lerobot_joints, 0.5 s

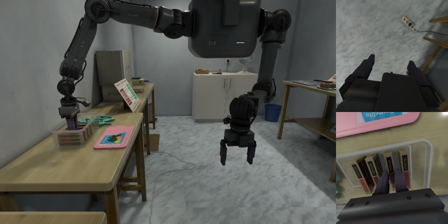R joints -57 113 -45 80 15 23 -157, 144 -746 66, 0 0 -100, 100 0 0, 20. L joints 8 -6 -38 86 -1 -96 40, 390 -38 14, 0 0 -100, 0 -100 0, 94. Torso joints 440. Base. Camera 1020 -326 408, -96 4 -29, 5 100 -1
{"right_j1.pos": -56.7, "right_j2.pos": 113.3, "right_j3.pos": -45.1, "right_j4.pos": 79.6, "right_j5.pos": 14.9, "right_j6.pos": 22.6, "right_j7.pos": -157.2, "right_grip.pos": 21, "left_j1.pos": 7.6, "left_j2.pos": -6.2, "left_j3.pos": -38.3, "left_j4.pos": 86.4, "left_j5.pos": -1.2, "left_j6.pos": -96.2, "left_j7.pos": 39.9, "left_grip.pos": 100, "t1.pos": 440.4, "forward.pos": 0.0, "left.pos": 0.0, "turn_left.pos": 0.0}

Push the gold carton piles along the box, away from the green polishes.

{"right_j1.pos": -52.8, "right_j2.pos": 116.2, "right_j3.pos": -50.6, "right_j4.pos": 82.1, "right_j5.pos": 17.3, "right_j6.pos": 22.9, "right_j7.pos": -155.9, "right_grip.pos": 37, "left_j1.pos": 7.6, "left_j2.pos": -6.2, "left_j3.pos": -38.3, "left_j4.pos": 86.3, "left_j5.pos": -1.2, "left_j6.pos": -96.2, "left_j7.pos": 39.9, "left_grip.pos": 100, "t1.pos": 440.5, "forward.pos": 0.0, "left.pos": 0.0, "turn_left.pos": 0.0}
